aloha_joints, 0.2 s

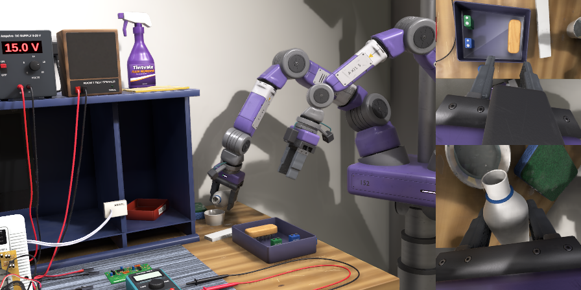R joints 14 44 -21 95 134 -33 -6, 433 -480 51, -4 -38 -93, 28 -89 35, 56. L joints -44 49 -9 91 -19 29 25, 486 -170 197, 34 -25 -91, -46 -88 8, 42. Torso joints 295. Camera 1583 648 494, -70 -69 -16, -70 72 -4
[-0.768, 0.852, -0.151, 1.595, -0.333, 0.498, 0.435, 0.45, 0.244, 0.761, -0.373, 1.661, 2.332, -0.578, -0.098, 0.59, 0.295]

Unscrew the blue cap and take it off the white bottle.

[-0.769, 0.852, -0.152, 1.597, -0.334, 0.498, 0.435, 0.45, 0.288, 0.675, -0.354, 1.758, 2.323, -0.402, -0.079, 0.51, 0.295]
